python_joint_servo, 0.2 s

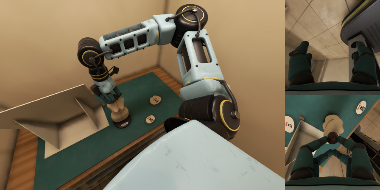R joints 123 45 -113 117 -68 81 49, 400 -144 1122, -1 0 -100, -96 -29 1, 17, tips 19 -16 130, 19 17 131, -19 5 126, -19 -5 126. L joints -7 19 -82 22 -83 21 -62, -78 289 505, -42 -12 -90, 62 -76 -19, 112, tips 19 66 131, 19 -66 131, -19 -66 131, -19 66 131. Torso joints 784. Base. Head -46 50. Camera 105 -55 1479, 44 -46 -77, -72 -70 0
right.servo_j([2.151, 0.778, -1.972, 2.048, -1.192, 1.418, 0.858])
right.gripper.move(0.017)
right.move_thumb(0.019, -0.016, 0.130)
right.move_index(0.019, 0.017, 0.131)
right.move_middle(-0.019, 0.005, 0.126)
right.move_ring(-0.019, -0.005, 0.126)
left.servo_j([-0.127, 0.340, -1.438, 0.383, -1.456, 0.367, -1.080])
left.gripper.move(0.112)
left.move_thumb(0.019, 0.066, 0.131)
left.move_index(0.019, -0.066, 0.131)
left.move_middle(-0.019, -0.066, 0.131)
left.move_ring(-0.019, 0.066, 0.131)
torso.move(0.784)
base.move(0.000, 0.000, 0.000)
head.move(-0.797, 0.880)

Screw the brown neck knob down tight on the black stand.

right.servo_j([2.180, 0.767, -1.995, 2.046, -1.181, 1.404, 0.936])
right.gripper.move(0.003)
right.move_thumb(0.019, 0.008, 0.117)
right.move_index(0.019, -0.020, 0.106)
right.move_middle(-0.019, -0.019, 0.109)
right.move_ring(-0.019, 0.019, 0.109)
left.servo_j([-0.127, 0.336, -1.433, 0.376, -1.452, 0.367, -1.090])
